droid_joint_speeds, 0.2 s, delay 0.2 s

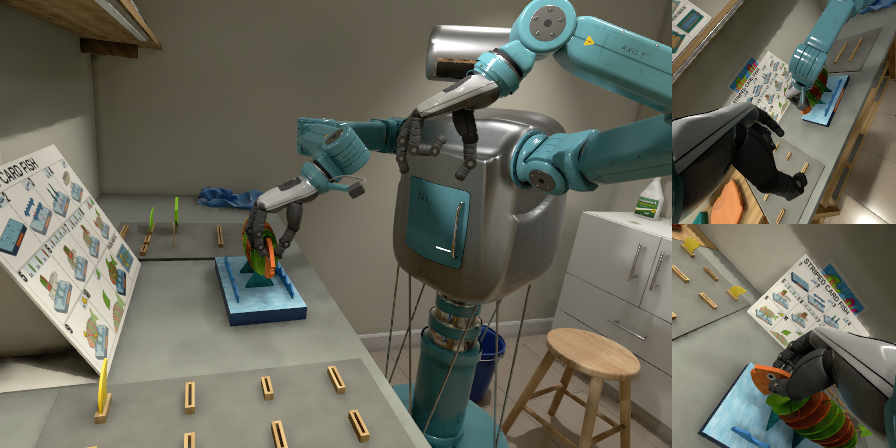R joints 100 -4 -89 74 43 -92 88, 605 54 136, 12 -6 -99, 97 -21 13, 14, tips 15 32 125, 24 61 125, 7 61 126. L joints -28 110 69 115 113 -71 6, 451 266 316, 0 -1 -100, -77 64 0, 44, tips 15 -6 121, 15 -87 122, 6 -44 74. Torso joints 225. Base. Camera 903 713 399, -53 -80 -28, -85 52 9

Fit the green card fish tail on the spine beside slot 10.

[0.02, 0.00, 0.02, 0.03, 0.01, -0.03, 0.00, 0.83, 0.000, 0.000, 0.000, 0.000, 0.000, 0.000, 0.000, 0.000, 0.000, 0.00, 0.00, 0.00, 0.00, 0.00, 0.00, 0.00, 0.54, 0.000, 0.000, 0.000, 0.000, 0.000, 0.000, 0.000, 0.000, 0.000, 0.000, 0.000, 0.000, 0.00]
